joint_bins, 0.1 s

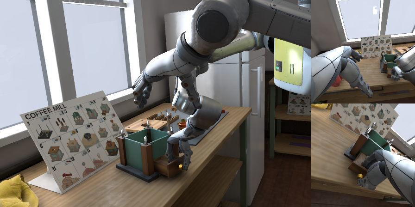R joints 85 -2 -90 63 -121 97 -49, 552 146 48, 0 -1 -100, 69 -72 1, 30, tips 15 28 134, 26 74 135, 8 74 135, -11 46 60. L joints 22 80 0 105 110 -67 13, 582 419 342, -9 -51 -86, -94 33 -10, 104, tips 9 10 133, 25 -112 135, 6 -113 135, -11 -113 131. Torso joints 751. Base. Camera 612 1021 473, 1 -97 -23, -100 1 -8

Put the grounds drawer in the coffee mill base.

131 129 123 128 133 124 129 36 128 128 128 128 128 128 128 128 128 128 128 128 128 128 128 128 128 128 128 255 128 128 128 128 128 128 128 128 128 128 128 128 128 128 128 128
